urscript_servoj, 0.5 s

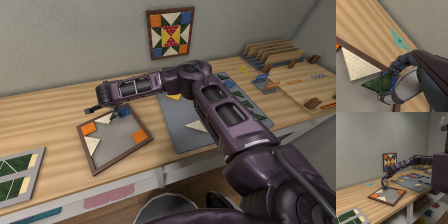R joints 87 8 -102 86 50 -70 83, 552 89 58, 0 -1 -100, 99 12 0, 42, tips 14 11 105, 20 66 106, 5 65 105, -8 34 52, -18 33 48. Torso joints 627. Base. Head -17 52. Camera 124 -22 521, 59 -18 -78, -29 -96 0
servoj([1.5182, 0.1397, -1.7831, 1.5048, 0.8754, -1.2137, 1.4472])
rq_move(121)
set_thumb([0.014, 0.011, 0.105])
set_index([0.020, 0.066, 0.106])
set_middle([0.005, 0.065, 0.105])
set_ring([-0.008, 0.034, 0.052])
set_little([-0.018, 0.033, 0.048])
set_torso([0.627])
set_base([0.000, 0.000, 0.0000])
set_head([-0.2991, 0.8998])

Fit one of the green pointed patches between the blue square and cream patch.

servoj([1.5001, 0.0938, -1.7995, 1.4442, 0.8650, -1.2005, 1.4776])
rq_move(168)
set_thumb([0.014, 0.014, 0.105])
set_index([0.019, 0.064, 0.105])
set_middle([0.005, 0.064, 0.105])
set_little([-0.017, 0.034, 0.048])
set_torso([0.623])
